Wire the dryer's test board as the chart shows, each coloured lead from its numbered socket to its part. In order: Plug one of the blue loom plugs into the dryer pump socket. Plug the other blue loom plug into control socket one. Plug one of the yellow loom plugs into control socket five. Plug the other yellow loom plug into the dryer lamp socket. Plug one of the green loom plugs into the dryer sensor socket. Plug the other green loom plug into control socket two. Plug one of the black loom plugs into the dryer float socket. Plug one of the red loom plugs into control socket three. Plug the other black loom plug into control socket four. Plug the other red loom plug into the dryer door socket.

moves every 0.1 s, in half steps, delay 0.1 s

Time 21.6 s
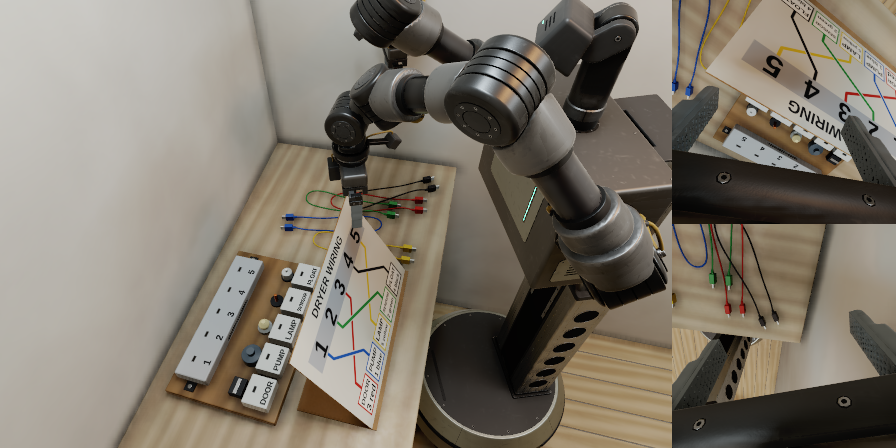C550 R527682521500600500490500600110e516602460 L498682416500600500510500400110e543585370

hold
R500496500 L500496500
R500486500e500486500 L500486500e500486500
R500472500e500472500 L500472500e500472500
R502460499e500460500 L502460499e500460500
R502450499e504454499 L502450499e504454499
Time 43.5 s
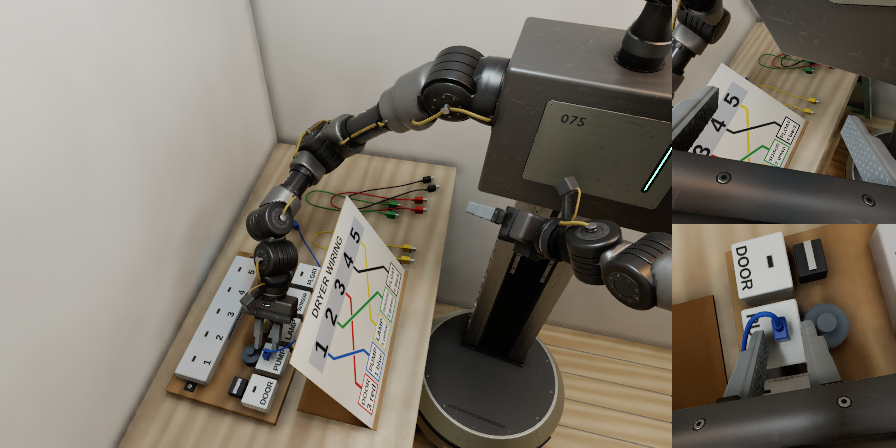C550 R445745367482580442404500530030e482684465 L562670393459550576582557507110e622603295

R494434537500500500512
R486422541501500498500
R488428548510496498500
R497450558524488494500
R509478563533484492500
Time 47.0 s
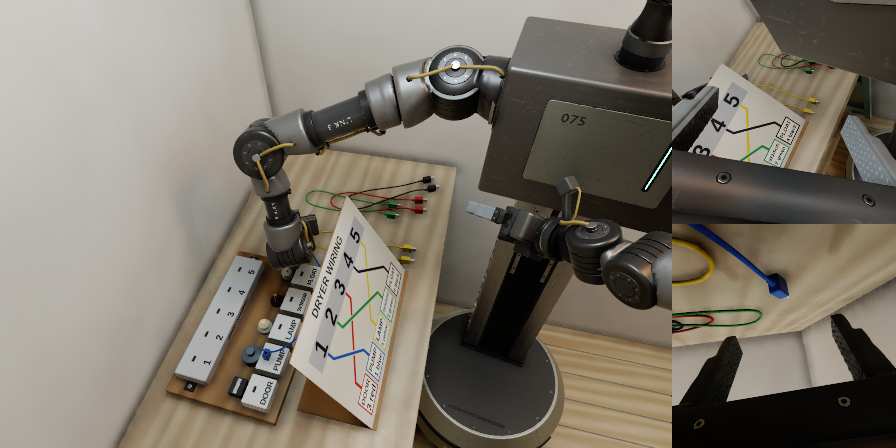C550 R457748464485560579402500482080e455651427 L563670393459550576582557507110e622603295

R499518510500494500460
R496540523500486500460
R495550527500486500473
R492548525500490500500
R493542520e512532510
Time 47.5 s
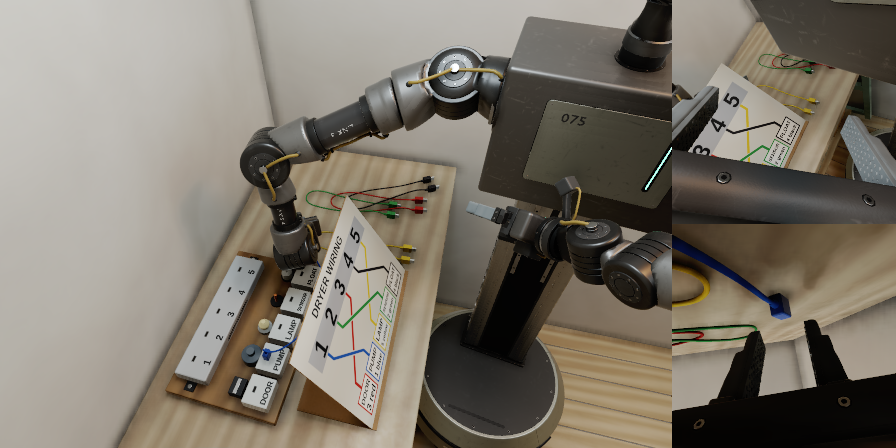C550 R456756468479560577403500474033e457656426 L563670393459550576582557507110e622603295

R496538517e512528513
R498524511
R499510504497498500500
hold
R500498500
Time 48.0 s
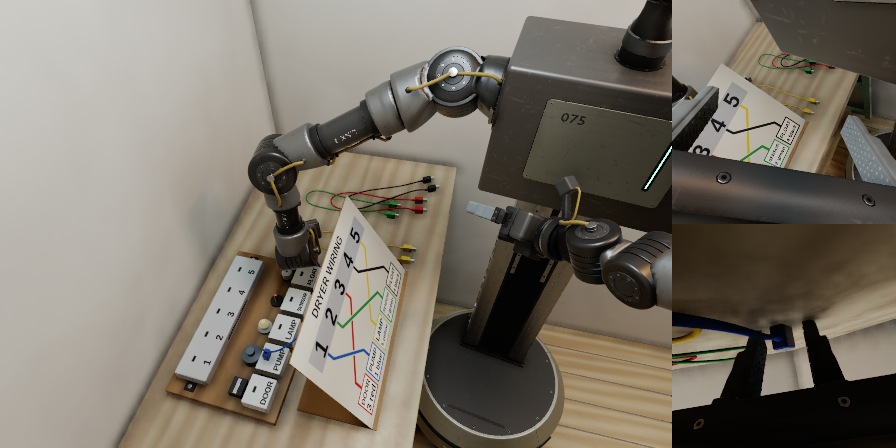C550 R455763471478560577404500472034e460663428 L563670393459550576582557507110e622603295

hold
R500498500500500500466
hold
hold
hold
hold
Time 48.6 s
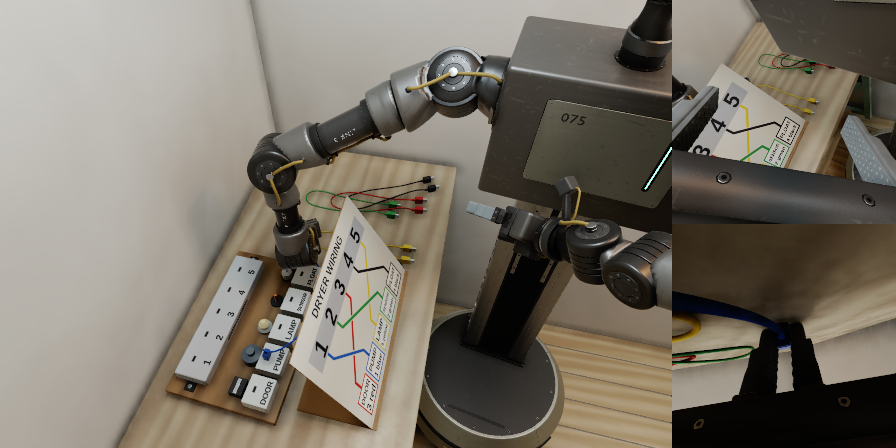C550 R455763471478561576404500472013e459662428 L563670393459550576582557507110e622603295

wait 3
R501492498
R504476493
R505458488
R505446485
R503450487
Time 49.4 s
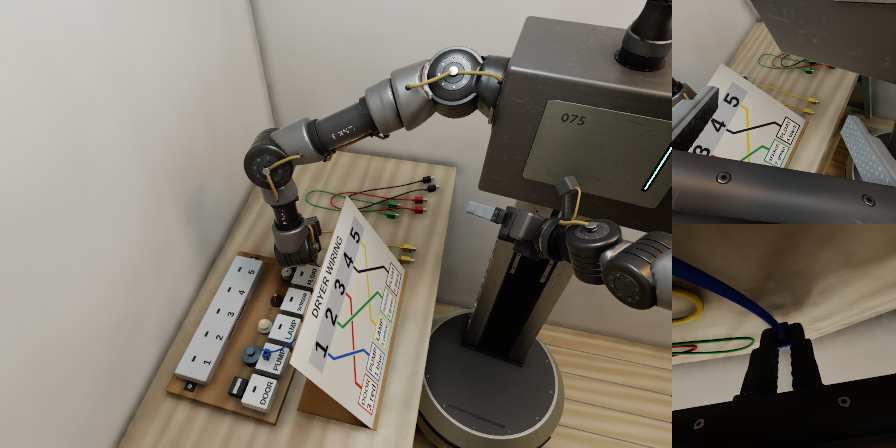C550 R455758470478561576404500472012e458659429 L563670393459550576582557507110e622603295

R502472491
hold
hold
hold
R495488485491500498500
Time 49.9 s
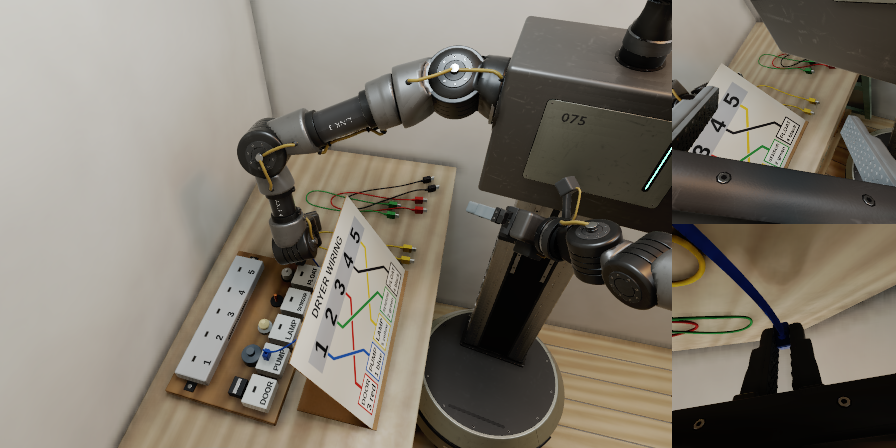C550 R456752468478561576404500472012e456654431 L563670393459550576582557507110e622603295

R489474467481500494500
R481460452471502494500
R476454442464502493500
R473450437463500491500
R472448434463500491500
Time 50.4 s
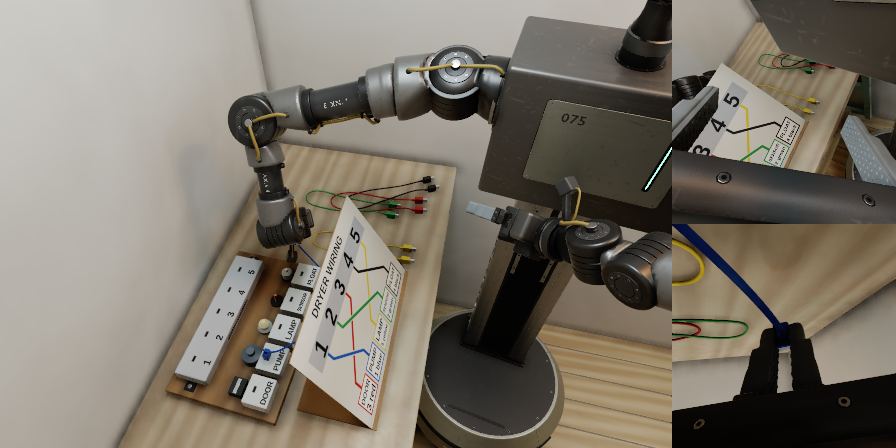C550 R452744458481575564404499473012e453641443 L563670393459550576582557507110e622603295

R472446431461502493500
R471444430461502493500
R469442426460504492500
R467438422461506490500
R463434418461508490500
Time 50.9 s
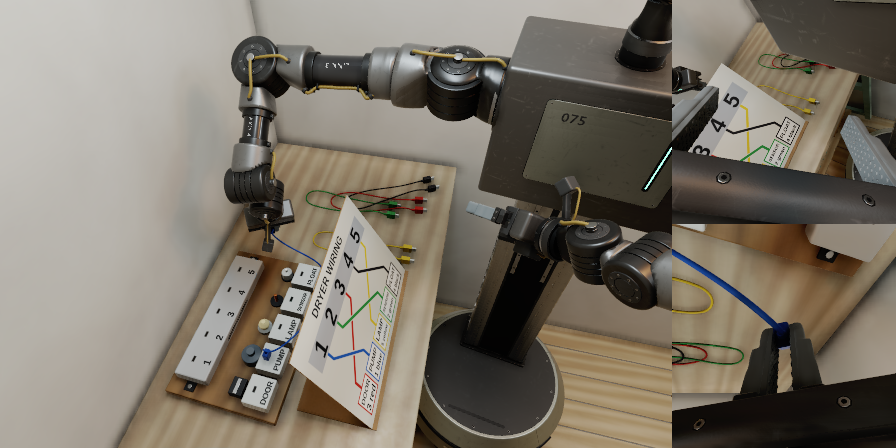C550 R444730440488593534403496475012e457628463 L563670393459550576582557507110e622603295

R463434415463508491500
R461434411465510491500
R459432409468512491500
R458434408472514489500
R459434407474514491500
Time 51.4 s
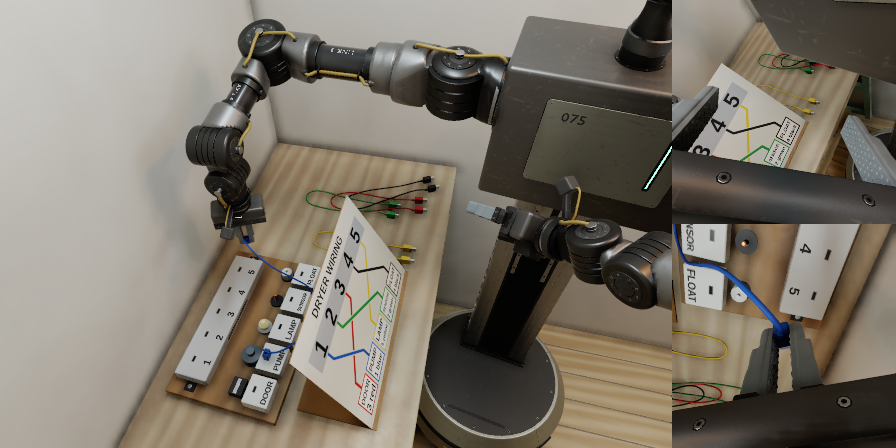C550 R434713418498600503401498485012e458624468 L563670393459550576582557507110e622603295

R462440404475514492500
R463446399475514492500
R468458393477516493500
R473470387478516494500e484490433 Le500498500
R479494384481516494500e485492429
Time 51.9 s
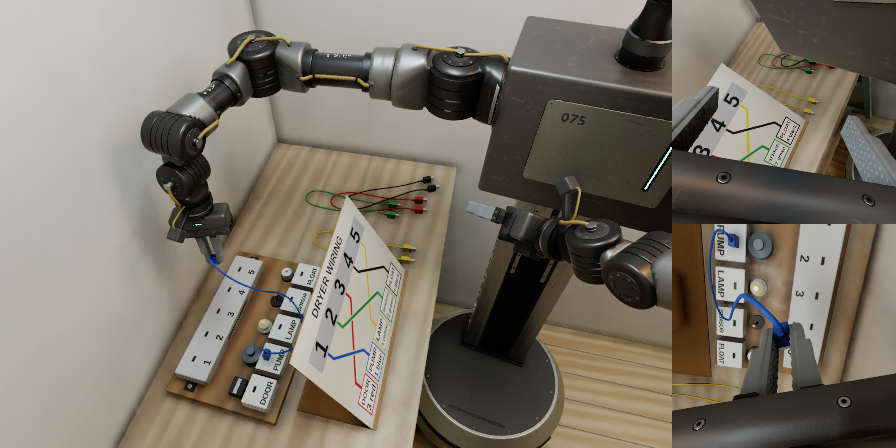C550 R424699395504598482400504496012e454623455 L563670393459550576582557507110e622603295

R483516388483518498500
R486554412484520500500
R485584437485520503500
R483606467485518505500
R482612487485516508500
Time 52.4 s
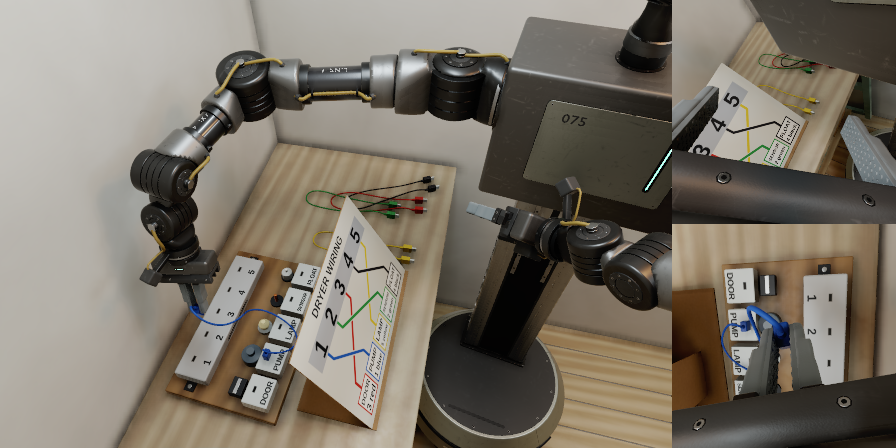C550 R419706367502594466401507513012e451626440 L563670393459550576582557507110e622603295

R474612499487516509500
R463604500487516509500
R448588500489516509500
R438572499491514511500
R449560501
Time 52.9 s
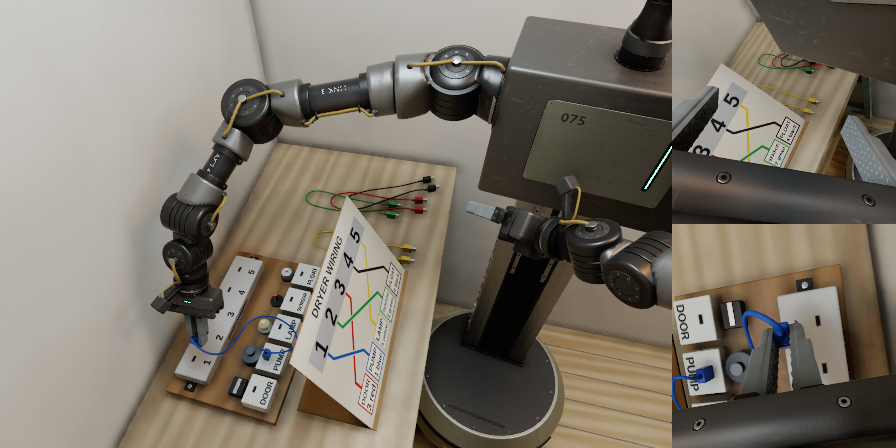C550 R410732364491589456403503526012e452638436 L563670393459550576582557507110e622603295

R468550504498504506500
R486530504
R496510505e501502496
Re498494499
hold
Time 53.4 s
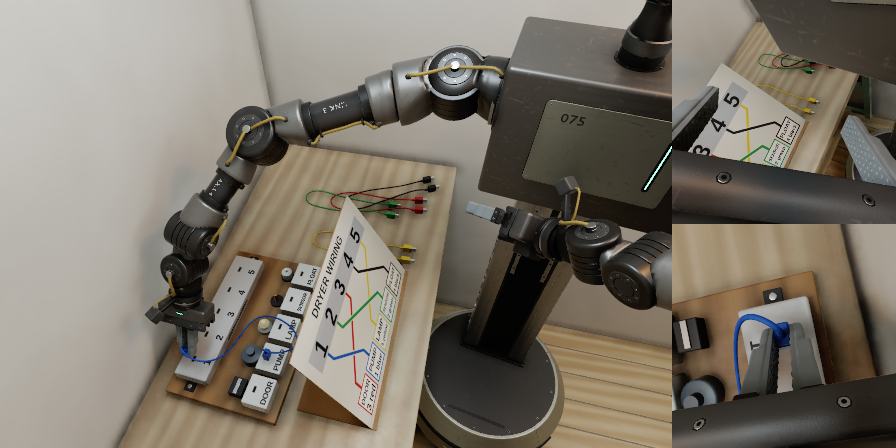C550 R402743364485587454404500530012e454646430 L562670393459550576582557507110e622603295

hold
R500512500
R498524499
R500524497498500499500
R501518498
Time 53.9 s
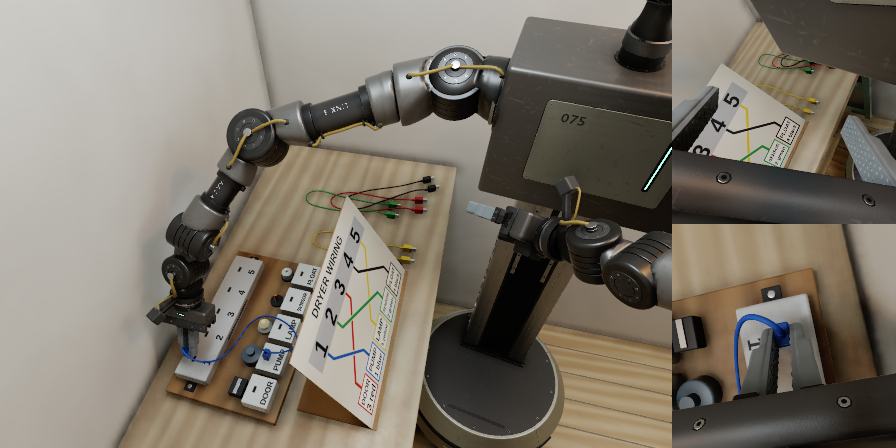C550 R402745364485587454404500530012e454647428 L563670393459550576582557507110e622603295

R503510500
R503504500
R503504497
R501504496
R500504494496500502500
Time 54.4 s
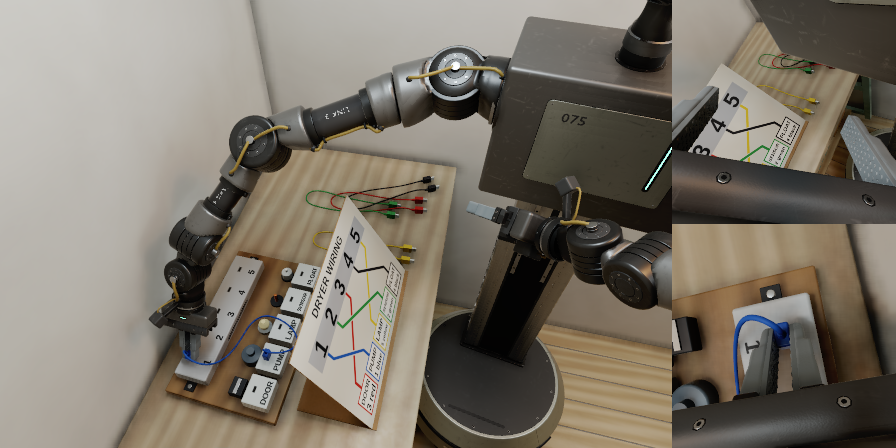C550 R402747364485587453405500530012e455649427 L563670393459550576582557507110e622603295

R500504494489500504500
R498506496482500506500
R500506497479500506500
R500508497483500504500
R500510497
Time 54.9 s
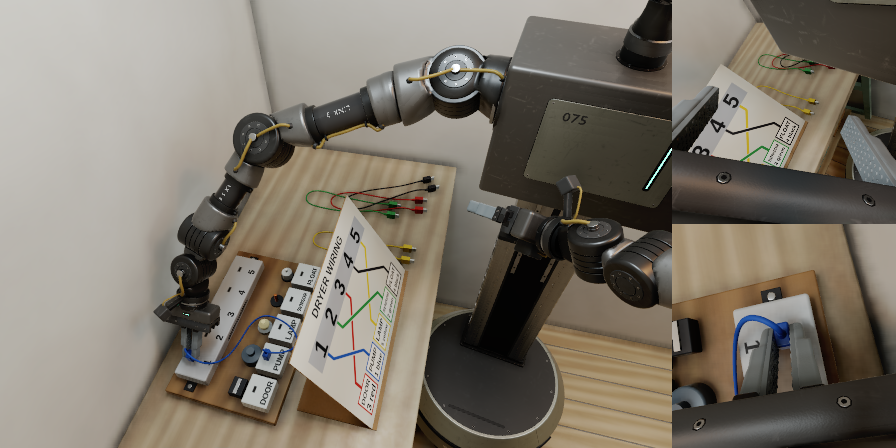C550 R402747364482581444405500530012e455651432 L563670393459550576582557507110e622603295

R500508497
R500506497500500500500
R500506497
hold
R500508497
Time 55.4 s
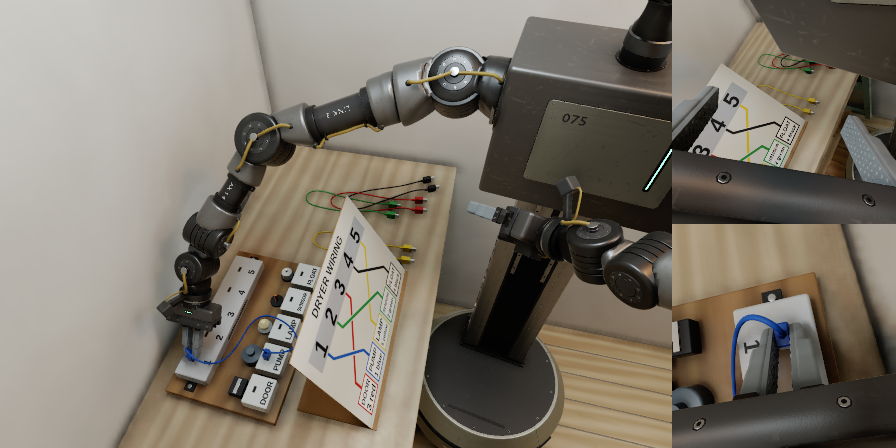C550 R402748365482579441405500530012e455652434 L563670393459550576582557507110e622603295

R500512497
R500518500
R500524500
R500528500
R498526499
